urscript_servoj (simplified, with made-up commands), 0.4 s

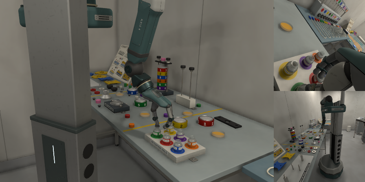R joints 96 81 117 -57 0, 33 -390 80, 0 -4 -100, -11 -99 4, 22, tips 15 29 124, 23 65 126, 7 66 125. Torso joints 981. Base. Camera -742 -731 444, 83 48 -27, 51 -86 1
servoj([1.6786, 1.4070, 2.0419, -0.9942, 0.0016])
rq_move(196)
set_thumb([0.015, 0.029, 0.124])
set_index([0.023, 0.065, 0.126])
set_middle([0.007, 0.066, 0.125])
set_torso([0.981])
set_base([0.000, 0.000, 0.0000])

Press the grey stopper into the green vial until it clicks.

servoj([1.6774, 1.4581, 1.9866, -0.9903, 0.0014])
rq_move(192)
set_thumb([0.015, 0.027, 0.125])
set_torso([0.979])
set_base([0.000, 0.000, 0.0003])
